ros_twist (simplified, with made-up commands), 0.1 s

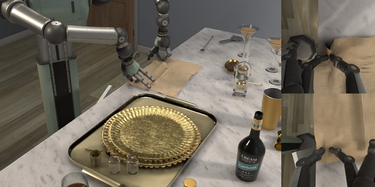R 378 284 19, -25 35 -90, 83 56 -2, 9, tips 0 -17 146, 23 102 129, 0 9 147, -23 102 129. L 215 553 16, 3 1 -100, 85 52 3, 0, tips 0 12 143, 23 -86 141, 0 -5 142, -23 -81 143. Camera 1801 -417 861, -77 40 -50, 46 89 0

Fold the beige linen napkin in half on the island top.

right_twist: {linear: {x: 0.000, y: 0.000, z: 0.000}, angular: {x: 0.00, y: 0.00, z: 0.00}}
right_gripper: {position: 0.000}
right_thumb: {thumb_x: 0.000, thumb_y: 0.010, thumb_z: -0.001}
right_index: {index_x: 0.000, index_y: 0.000, index_z: 0.000}
right_middle: {middle_x: 0.000, middle_y: -0.015, middle_z: -0.009}
right_ring: {ring_x: 0.000, ring_y: 0.000, ring_z: 0.000}
left_twist: {linear: {x: 0.000, y: 0.000, z: 0.000}, angular: {x: 0.00, y: 0.00, z: 0.00}}
left_gripper: {position: 0.000}
left_thumb: {thumb_x: 0.000, thumb_y: 0.000, thumb_z: 0.000}
left_index: {index_x: 0.000, index_y: -0.013, index_z: -0.008}
left_middle: {middle_x: 0.000, middle_y: 0.000, middle_z: 0.000}
left_ring: {ring_x: 0.000, ring_y: 0.020, ring_z: 0.005}
